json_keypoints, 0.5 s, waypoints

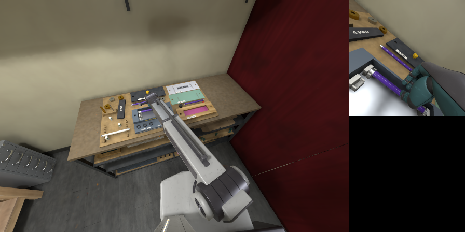R 710 301 904, -1 -1 -100, 98 20 -1, 11, tips 15 36 122, 23 64 123, 6 61 122, -9 31 77, -18 32 68. Base. Camera 28 165 1657, 60 -6 -80, -9 -100 0
{"arm": {"points": [711.4, 302.3, 1024.4, 694.5, 298.1, 904.7, 725.3, 304.6, 904.2], "thumb": [15.1, 36.1, 121.5], "index": [23.2, 64.0, 122.6], "middle": [6.4, 61.2, 122.3], "ring": [-8.5, 30.7, 76.8], "little": [-18.0, 31.8, 68.4]}, "base": [0.0, 0.0, 0.000]}

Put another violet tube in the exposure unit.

{"arm": {"points": [782.3, 362.1, 1018.0, 759.3, 356.7, 898.3, 802.8, 366.5, 897.8], "thumb": [15.1, 27.7, 121.6], "index": [23.7, 66.8, 122.8], "middle": [6.5, 67.5, 122.7], "ring": [-8.6, 31.2, 77.8], "little": [-17.9, 32.5, 70.1]}, "base": [0.0, -0.3, 0.000]}
